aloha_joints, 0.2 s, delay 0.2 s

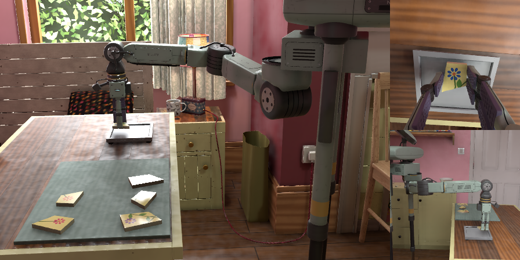R joints 49 99 -89 71 -82 94 -6, 829 -143 820, 0 0 -100, 47 -88 0, 43. Torso joints 559. Base. Camera 38 1240 1279, 33 -90 -30, -94 -34 -1
[0.860, 1.731, -1.553, 1.243, -1.427, 1.643, -0.099, 0.36, 0.559, 0.000, 0.000, 0.000]

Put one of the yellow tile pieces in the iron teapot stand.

[0.863, 1.726, -1.557, 1.251, -1.434, 1.632, -0.097, 0.31, 0.559, 0.000, 0.000, 0.000]
